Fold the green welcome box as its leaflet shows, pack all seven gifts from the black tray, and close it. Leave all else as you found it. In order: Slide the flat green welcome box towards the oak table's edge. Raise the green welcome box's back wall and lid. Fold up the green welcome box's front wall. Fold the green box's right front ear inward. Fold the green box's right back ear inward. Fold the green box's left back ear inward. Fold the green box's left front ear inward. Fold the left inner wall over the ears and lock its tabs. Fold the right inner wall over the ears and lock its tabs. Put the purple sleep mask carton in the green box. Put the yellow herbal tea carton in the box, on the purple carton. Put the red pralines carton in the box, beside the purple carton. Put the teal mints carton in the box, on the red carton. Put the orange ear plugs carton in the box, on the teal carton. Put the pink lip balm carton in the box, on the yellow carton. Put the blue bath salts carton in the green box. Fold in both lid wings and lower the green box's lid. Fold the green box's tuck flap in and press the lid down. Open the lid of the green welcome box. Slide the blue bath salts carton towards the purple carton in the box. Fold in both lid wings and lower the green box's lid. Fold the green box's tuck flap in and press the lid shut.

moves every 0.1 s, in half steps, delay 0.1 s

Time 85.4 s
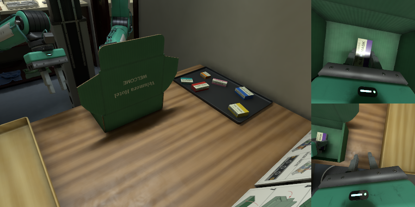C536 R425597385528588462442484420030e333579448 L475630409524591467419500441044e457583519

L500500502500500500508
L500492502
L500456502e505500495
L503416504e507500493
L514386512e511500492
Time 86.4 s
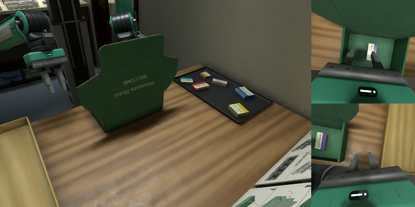C536 R425597385528588462442484420030e333580447 L493605421522591466416500445070e470583530

L637498603500512500500
L637498601500512500500
L633500593500512500500
L633502573500512498500
L634510508500512498500
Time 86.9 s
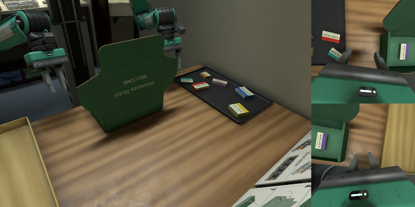C536 R425597385528588462442484420030e333580447 L529605446518591463411499455072e491577552

L635516439500510500500
L634520400502508500500
L631520397502506498500
L628518399500508498500
L626516402500508498500
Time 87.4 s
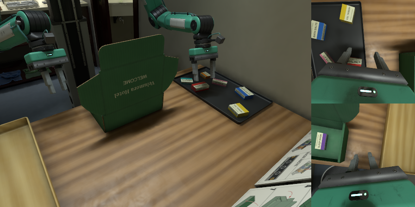C536 R426597385528588462442484420030e333580447 L564610429515592463407500463072e512569527

L618514409500508498500
L605514418500506498500
L582516436500504498500
L542518462
L506520491
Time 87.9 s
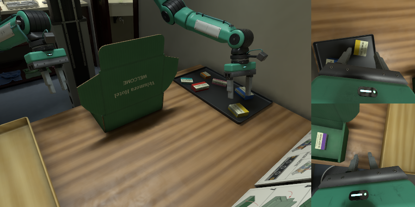C536 R426597385528588462442484420030e333580448 L592615409512591461405499468072e524553499

hold
L496502501
L498498498
hold
L496506501
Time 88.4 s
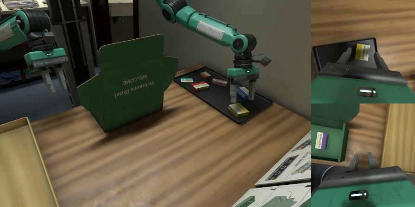C536 R425597385528588462442484420030e333580448 L592617408513591461405500468072e524554499

L496526501
L494544501
L496550501
L496540501
L498526502
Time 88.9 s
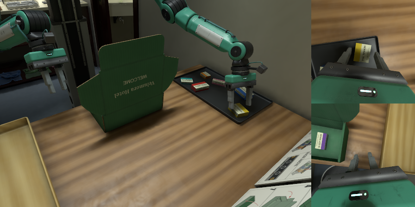C536 R425597385528588462442484420030e333580448 L591627408513591461405500468072e522553495

L498514502
hold
hold
L498496502500500500475
hold
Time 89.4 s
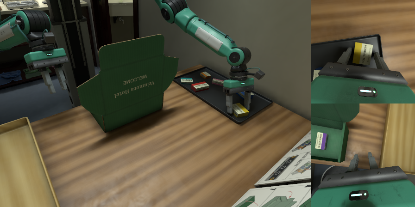C536 R425597385528588462442484420030e333580448 L591630408513591461405500468072e522552494

hold
L498498500
hold
L496498501500500500494
hold
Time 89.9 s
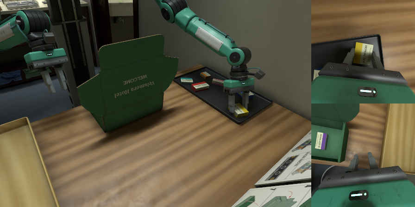C536 R425597385528588462442484420030e333580448 L591630408513591462405500468051e522552493

hold
L498498502
hold
L498482502
L498442502
L486420511500498500500
L450434538500496500500
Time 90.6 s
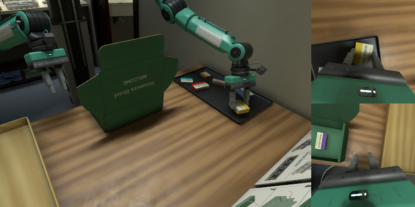C536 R426597385528588462442484420030e333580448 L591620409513591462406500467051e522555499

L416462562500496500500
L393472581500494500500
L380470589498494502500
L371470593500494502500
L369468597500492502500e430540615
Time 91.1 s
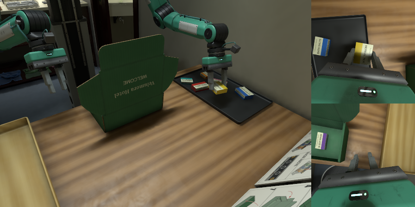C536 R425597385528588462442484420030e333580448 L564611429516591462407500462051e510570531

L369468595500492502500
L371470593500492502500
L370476558500492500500
L369482508500490500500
L366490456502488502500
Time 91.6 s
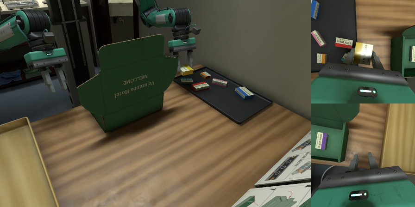C536 R425597385528588462442484420030e333580447 L530605446519591463411500455051e491577551

L367496421502486502500
L367498407500484500500
L369496406498486500500
L367500409498488500500
L372504410500490500500
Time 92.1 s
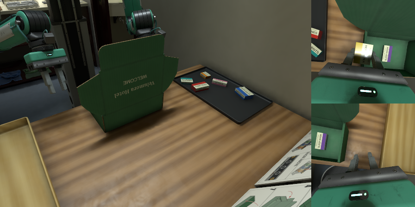C536 R425597385528588462442484420030e333580447 L496605423523591467417500444051e471583529

L386520419500494500500
L401536429
L435564455
L472590483
L496588503
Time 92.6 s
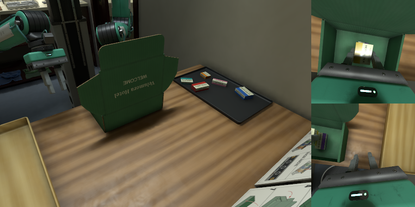C536 R425597385528588462442484420030e333580448 L475618408524592468419501441051e458583517

L503560508
L503528506
L503510504
hold
hold
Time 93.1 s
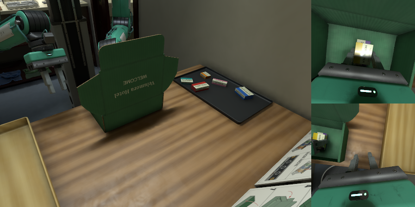C536 R425597385528588462442484420030e333580448 L475626408524591467419500442051e458583519

L500500502500500500510
L500500502500500500508
hold
L500498502
L500496502
L500468502
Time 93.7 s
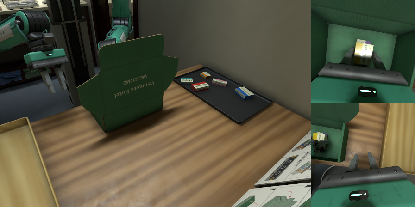C536 R425597385528588462442484420030e333580447 L475626408524592467419500442059e458583519

L501428504
L519402517500494500500
L547398536500488500500
L587426563501470504500e520502519
L620466588499448508500e514504530
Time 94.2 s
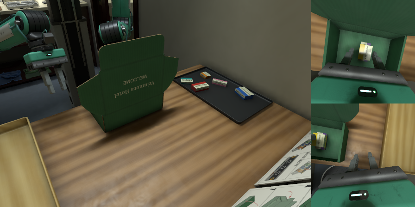C536 R425597385528588462442484420030e333580448 L482607413525591468423499437059e460583519

L637494601499434508500e506504531
L642500606501428508500e504502524
L642498606501428508500e510500510
L641500604501428508500e516500501
L647510593502426510500e531498478
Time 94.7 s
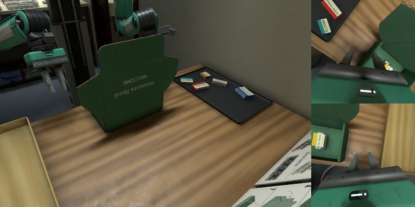C536 R425597385528588462442484420030e333580447 L517604438531594485471495404059e462583525

L652522574504426511500e548492451
L655540545505426515500e569484422
L658554520506424519500e592470404
L613552506505444515500
L549538503
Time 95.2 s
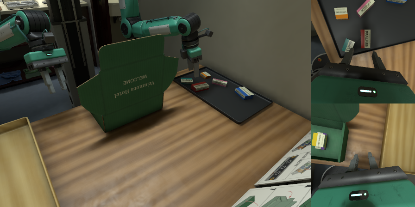C536 R425597385528588462442484420030e333579448 L556613451520598507536499407059e479579507

L507522505
hold
L498500500500500498500
hold
hold
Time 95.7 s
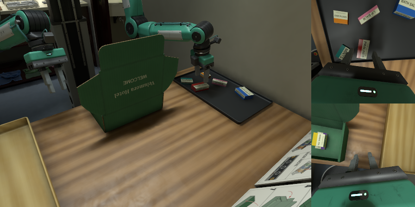C536 R425597385528588462442484420030e333579448 L559618451519598509541500409059e480578507

hold
L498496502
L498496500
hold
hold
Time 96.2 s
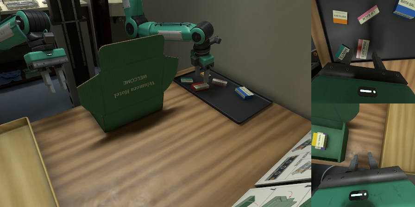C536 R425597385528588462442484420030e333579448 L559617451519598509541500409059e480578506

hold
L500520500
L500544500
L498552500
L498544500
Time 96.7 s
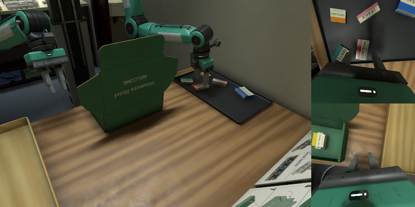C536 R425597385528588462442484420030e333579448 L559624450519598509541500409059e479579507

L498532502
L498518502
L498508502
hold
hold
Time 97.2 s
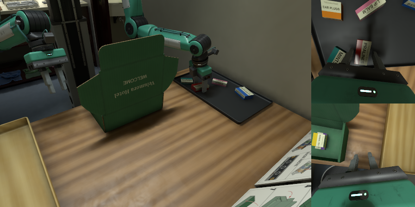C536 R425597385528588462442484420030e333579448 L559630451519598509541500409059e479579507

L500498500500500500476
hold
hold
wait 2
L498496502500500500494
hold
